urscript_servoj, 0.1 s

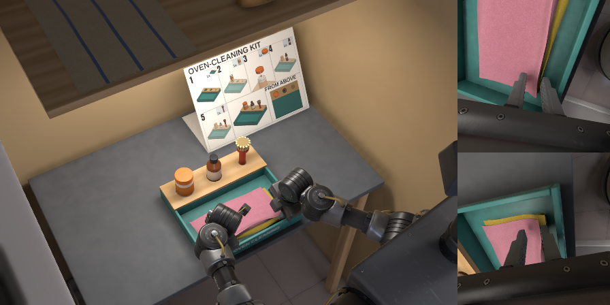R joints 22 -4 -29 76 19 -84 105, 575 -105 859, 27 -3 -96, -96 9 -27, 24. L joints 29 1 -18 68 -48 -75 -31, 596 102 860, 26 -11 -96, -96 9 -27, 24. Torso joints 900. Base. Camera -104 609 2306, 51 -39 -77, -60 -80 1
servoj([0.3852, -0.0644, -0.4984, 1.3350, 0.3321, -1.4732, 1.8356]) # right
rq_move(199) # right
servoj([0.5118, 0.0165, -0.3200, 1.1911, -0.8294, -1.3022, -0.5423]) # left
rq_move(199) # left
set_torso([0.900])
set_base([0.000, 0.000, 0.0000])

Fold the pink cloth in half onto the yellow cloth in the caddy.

servoj([0.3873, -0.0555, -0.5095, 1.3691, 0.3403, -1.5067, 1.8365]) # right
servoj([0.5062, 0.0015, -0.2801, 1.2211, -0.8693, -1.3434, -0.5337]) # left
set_base([0.000, 0.000, -0.0002])
